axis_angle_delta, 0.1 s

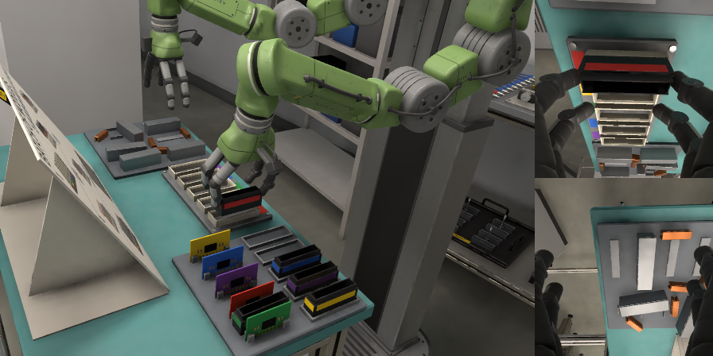R 452 -334 97, 0 0 -100, 0 100 0, 126, tips 18 -74 147, 18 74 147, -18 74 147, -18 -74 147. L 491 79 70, -1 -24 -97, 100 0 -1, 79, tips 18 49 146, 18 -46 146, -18 -38 147, -18 39 147. Base. Camera 890 718 542, -51 -70 -51, -84 54 10

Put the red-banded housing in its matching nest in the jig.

right position: 0.0 0.0 0.0
left position: 0.1 -1.1 -0.4; rotation: -0.62 -0.23 0.75 0.7; gripper: 6.2; thumb: 0.0 -1.9 -0.2; index: 0.0 2.7 -0.4; middle: 0.0 2.0 -0.4; ring: 0.0 -2.0 -0.4
base: 0.0 0.0 0.0
